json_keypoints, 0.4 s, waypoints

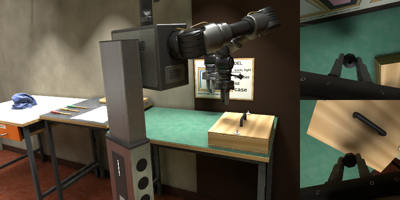R 424 -163 184, 0 0 -100, -43 -90 0, 30. L 622 81 185, 0 0 -100, -4 -100 0, 30. Base. Camera -693 -937 535, 60 77 -23, 78 -63 -7
{"right": {"points": [424.2, -162.9, 303.7, 434.8, -140.0, 183.7, 413.0, -185.5, 183.7]}, "left": {"points": [621.9, 81.3, 304.8, 620.9, 56.0, 184.8, 623.1, 106.4, 184.8]}, "base": [0.0, 0.0, 0.000]}

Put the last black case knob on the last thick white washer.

{"right": {"points": [423.4, -163.2, 304.6, 427.4, -154.1, 184.6, 418.8, -172.1, 184.6]}, "left": {"points": [621.4, 81.5, 305.2, 621.1, 71.2, 185.2, 622.1, 91.3, 185.2]}, "base": [0.0, 0.0, -0.227]}
